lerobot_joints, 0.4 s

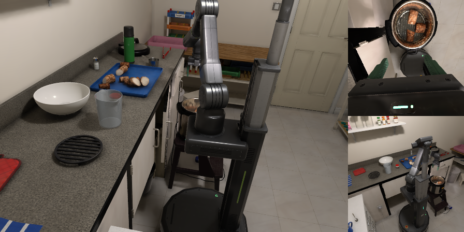R joints 72 42 79 0 58 15, 159 -532 1008, 0 -1 -100, -100 -5 0, 91. Torso joints 530. Base. Camera 154 1137 1640, 7 -86 -50, -99 -11 6
{"j1.pos": 72.4, "j2.pos": 42.3, "j3.pos": 79.1, "j4.pos": -0.4, "j5.pos": 58.3, "j6.pos": 15.0, "grip.pos": 83, "t1.pos": 530.4, "forward.pos": 0.0, "left.pos": 0.0, "turn_left.pos": 0.0}

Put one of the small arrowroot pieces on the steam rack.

{"j1.pos": 60.3, "j2.pos": 35.5, "j3.pos": 79.4, "j4.pos": -0.1, "j5.pos": 65.0, "j6.pos": 21.5, "grip.pos": 79, "t1.pos": 530.4, "forward.pos": 0.0, "left.pos": 0.0, "turn_left.pos": 0.0}
